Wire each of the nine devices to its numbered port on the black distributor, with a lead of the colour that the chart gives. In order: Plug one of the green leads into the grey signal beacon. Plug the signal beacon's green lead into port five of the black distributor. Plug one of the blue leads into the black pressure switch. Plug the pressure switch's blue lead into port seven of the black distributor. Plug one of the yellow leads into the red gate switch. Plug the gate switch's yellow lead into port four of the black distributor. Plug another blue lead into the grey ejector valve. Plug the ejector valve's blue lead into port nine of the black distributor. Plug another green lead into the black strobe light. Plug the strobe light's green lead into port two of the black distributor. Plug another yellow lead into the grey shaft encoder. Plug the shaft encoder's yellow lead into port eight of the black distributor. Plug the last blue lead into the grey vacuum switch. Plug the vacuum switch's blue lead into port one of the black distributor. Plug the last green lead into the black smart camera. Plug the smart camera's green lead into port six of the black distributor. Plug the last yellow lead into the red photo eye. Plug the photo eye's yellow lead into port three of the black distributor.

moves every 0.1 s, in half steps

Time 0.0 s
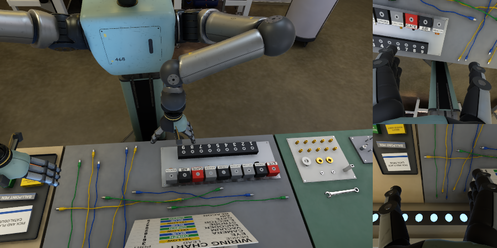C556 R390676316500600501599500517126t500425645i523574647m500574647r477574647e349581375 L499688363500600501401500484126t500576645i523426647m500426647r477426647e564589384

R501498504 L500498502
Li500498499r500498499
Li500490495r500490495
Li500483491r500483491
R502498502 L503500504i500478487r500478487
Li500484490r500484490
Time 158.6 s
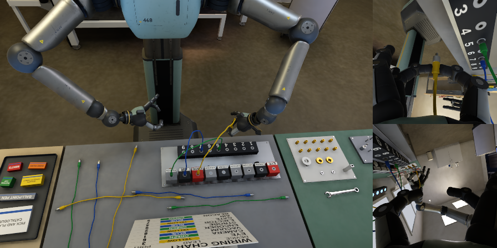C556 R480721413589534531475478594040t500470629i523599632m500528630r477598633e370634410 L568736408455585529450503413007t500515628i523423645m500490630r477423645e615622440

R398504480484500534500i500504496e431458553 L486514440i500502501r500502501
R409506474485500536500i500504496e451464540 L484512442i500499500r500499500
R427508462487502535500i500504496e474472522 L487508447
R446510446489502535500e494480501 L490504451
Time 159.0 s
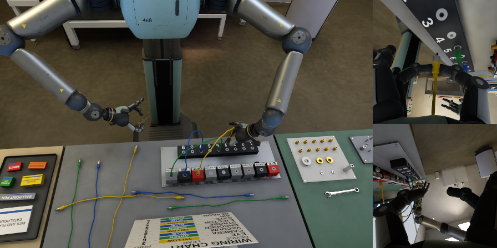C556 R460723407577559525481483597040t500470629i523599633m500528630r477598633e358626419 L565739395455585528450503413007t500515628i523424646m500490630r477424646e607625430

R464512434491502535500 L494500460
R486514421491502535500 L498498480
R501514412493502534500i500504496 L499498494
R508514409493504534500
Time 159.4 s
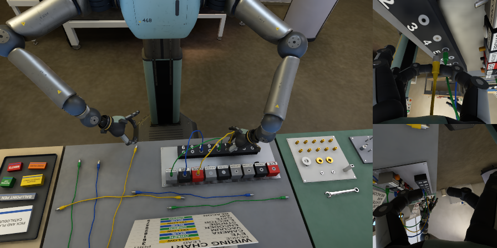C556 R455727390560578519487486598040t500470629i523598633m500528630r477598633e364623412 L565739389455585528450503413007t500515628i523423645m500490630r477423645e603625426

R510514406493504534500
R510516408493502534500e592482428
R510516406493502534500i500504496
R509514404493504534500
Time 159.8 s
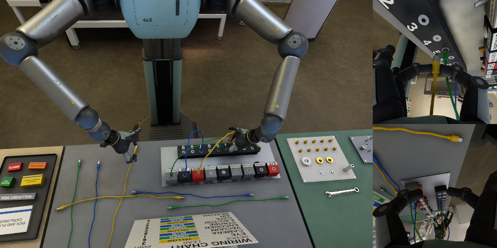C556 R457731369539591514492488599040t500470629i523598633m500528630r477598633e382619398 L565739389455585528450502413007t500515628i523423645m500490630r477423645e604625426

R510516406493504536500
R510518406493502536500
R508518409493502534500i500504496
R507518413492504532500
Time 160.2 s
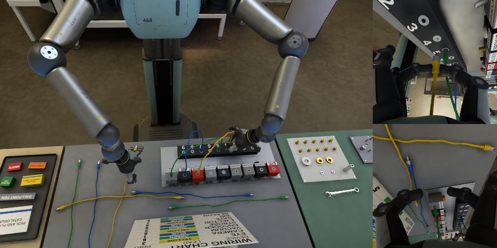C556 R458735347515598509497491600040t500470629i523598633m500528630r477598633e408620388 L565740389455585528450502413007t500515628i523423645m500490630r477423645e604625426

R507516421492504530500
R505510446494502522500
R502502481i500504496
hold
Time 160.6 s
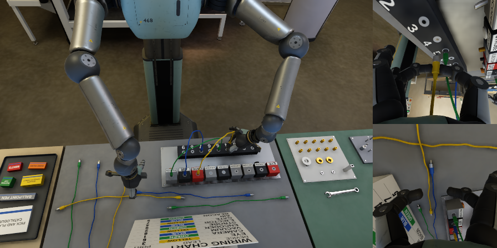C556 R460737335500600506500494600040t500470629i523598634m500528630r477598633e428624388 L565740389455585528450502413007t500515628i523423645m500490630r477423645e604625426

hold
hold
hold
R501500504i500504497
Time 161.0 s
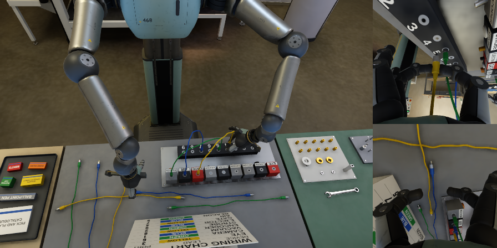C556 R459737335500600505500495600040t500470629i523597634m500528630r477598633e428624388 L565739389455585528450502413007t500515628i523423645m500490630r477423645e604625426

R501500504 L503500504
hold
Ri500504496
hold
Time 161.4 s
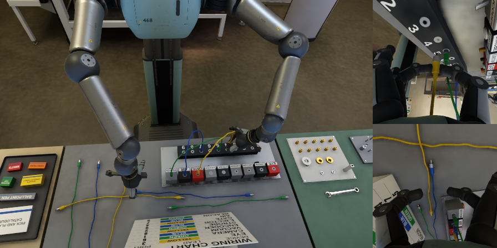C556 R460738335500600505500495600040t500470629i523600632m500528630r477598633e428624388 L565740389455585528450502413007t500515628i523423645m500490630r477423645e604625426

Ri500504497
L498504502
L496522503
Ri500501499 L496536503502498500500
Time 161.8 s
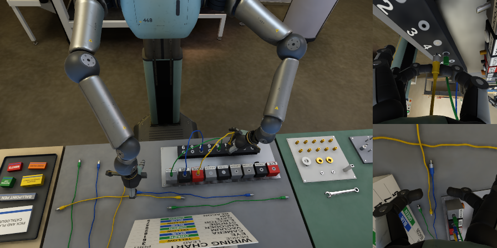C556 R460738335500600505500495600040t500470629i523603629m500528630r477598633e428624388 L565743389455585528450503413007t500515628i523423645m500490630r477423645e603627425

L498532502
L498520500
L498512500
L496510503
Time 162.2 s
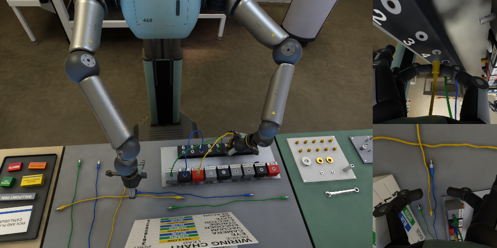C556 R460738335500600505499495600040t500470629i523602629m500528630r477598633e428624388 L565748389455585529451503413007t500515628i523423645m500490630r477423645e600631424

L499510504
L500510502t500493496i500499500m500514491r500499500
L500514502t500491495m500516489
L501518504t500489494m500519487
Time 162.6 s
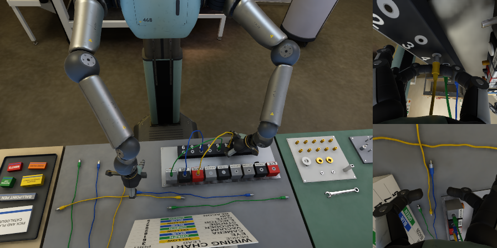C556 R459737335500600505500495600040t500470629i523602629m500528630r477598633e428624388 L565750389455585528451503413007t500515627i523422645m500490629r477422645e599632423

L501520504t500488493m500521486
L501522506t500486493m500523484
Lt500485492m500525482
Lt500485492
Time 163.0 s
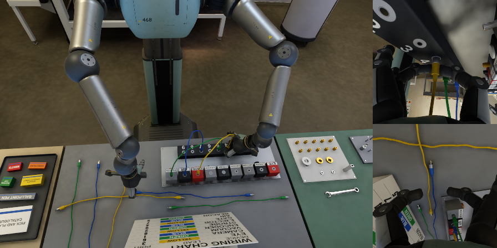C556 R459737335500600505500495600040t500470629i523602629m500528630r477598633e429625388 L565751389455585528451503413007t500514627i523422645m500489629r477422645e598634423

hold
hold
hold
hold
